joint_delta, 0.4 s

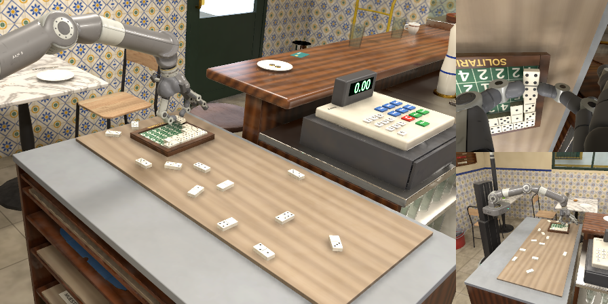R joints -30 70 -26 41 5 69 -22, 831 281 55, 23 3 -97, 93 27 23, 18, tips 0 -23 158, 30 108 169, 0 18 160, -30 109 169. Torso joints 827. Base. Camera 80 -1200 738, 49 75 -44, 85 -52 7

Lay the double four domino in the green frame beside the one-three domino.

R505511502490501496500497t500502498i500505497m500498499r500504497 B500500500
